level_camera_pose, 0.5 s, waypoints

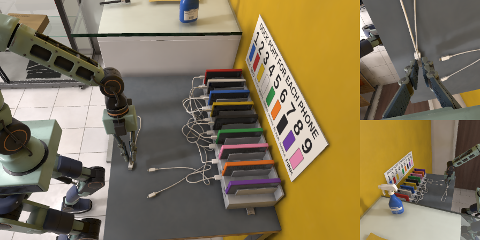R -144 745 418, 10 96 -28, 98 -6 17, 11. Base. Camera 802, 3 79 61, 100 -4 0
R464686355510596472598494517011 B500500500

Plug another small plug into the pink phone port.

R480681353526596510581472551000
